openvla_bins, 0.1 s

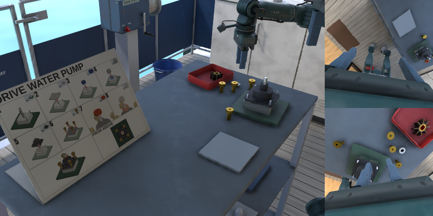R 296 -171 1211, 1 85 53, -5 -53 85, 38. L 333 -117 651, -1 85 53, -9 -53 85, 110. Base. Camera 1510, 1 -85 -53

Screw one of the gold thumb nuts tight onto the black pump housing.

117 133 144 128 104 113 89 128 128 128 128 128 128 255 128 128 128
